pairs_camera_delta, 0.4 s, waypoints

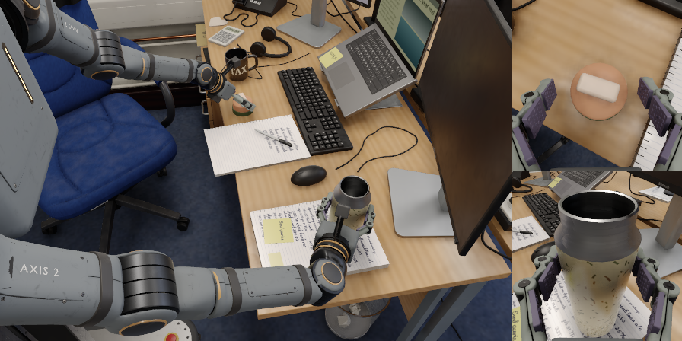R 203 75 880, 39 -52 76, 92 29 -28, 75. L -45 -233 1342, 52 20 83, 64 56 -53, 94. Camera 872, -1 -67 -74

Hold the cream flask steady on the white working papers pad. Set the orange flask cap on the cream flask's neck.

R: position x=+0 y=+0 z=+0 rotation rx=+0.0 ry=+0.1 rz=-0.1 grip=-10 | L: position x=+4 y=+11 z=+12 rotation rx=+0.2 ry=-2.2 rz=-1.6 grip=+1
